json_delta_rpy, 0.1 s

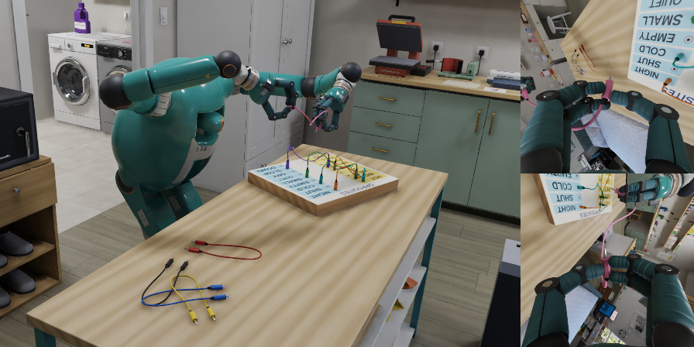R 568 -207 357, 49 69 -53, 9 57 82, 5, tips 0 -13 130, 12 10 130, -12 10 130. L 575 13 253, -8 -73 -67, 32 62 -72, 1, tips 0 12 130, 12 -10 132, -12 -3 129. Base. Camera 1202 -1532 705, -45 82 -35, 87 50 6

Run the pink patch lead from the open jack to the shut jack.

{"right": {"position": {"x": -7.1, "y": -5.8, "z": -16.0}, "rotation": {"roll": -0.5, "pitch": -0.1, "yaw": 0.0}, "grip": 0.00}, "left": {"position": {"x": 0.4, "y": -11.4, "z": 14.8}, "grip": 0.00}}
